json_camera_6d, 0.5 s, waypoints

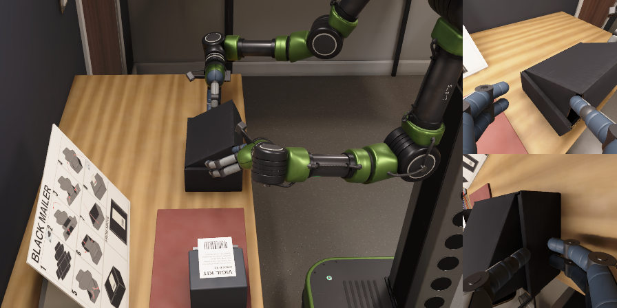R -51 -114 1754, -2 99 -13, -6 13 99, 22, tips 0 -21 146, 12 18 147, -12 18 147. L -16 11 1490, -64 10 76, 65 -46 60, 76, tips 0 47 146, 12 -46 147, -12 -47 147. Base. Camera 1974, 1 -78 -62
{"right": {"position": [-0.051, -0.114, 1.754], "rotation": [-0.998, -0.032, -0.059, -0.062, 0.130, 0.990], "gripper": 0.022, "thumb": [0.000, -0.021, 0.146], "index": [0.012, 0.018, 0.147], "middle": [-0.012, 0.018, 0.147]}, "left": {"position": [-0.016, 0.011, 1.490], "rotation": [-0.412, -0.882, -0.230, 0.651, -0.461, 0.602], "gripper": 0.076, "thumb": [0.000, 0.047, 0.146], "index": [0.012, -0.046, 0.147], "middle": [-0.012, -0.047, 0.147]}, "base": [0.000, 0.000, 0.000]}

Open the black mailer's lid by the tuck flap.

{"right": {"position": [-0.051, -0.109, 1.756], "rotation": [-0.998, -0.030, -0.054, -0.057, 0.117, 0.992], "gripper": 0.006, "thumb": [0.000, -0.011, 0.144], "index": [0.012, 0.019, 0.146], "middle": [-0.012, 0.019, 0.146]}, "left": {"position": [-0.044, -0.020, 1.464], "rotation": [-0.413, -0.881, -0.232, 0.650, -0.463, 0.602], "gripper": 0.080, "thumb": [0.000, 0.051, 0.146], "index": [0.012, -0.047, 0.147], "middle": [-0.012, -0.047, 0.147]}, "base": [0.000, 0.000, 0.000]}
